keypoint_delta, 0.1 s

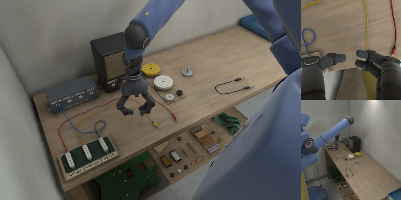R -62 742 655, 2 99 -13, 97 1 23, 24, tips 0 -24 158, 15 22 160, -15 23 160. Base. Camera 821, 0 71 70, 100 0 0

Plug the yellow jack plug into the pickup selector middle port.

R538520501512500489509499519t500499500i500500500m500500500 B500500500
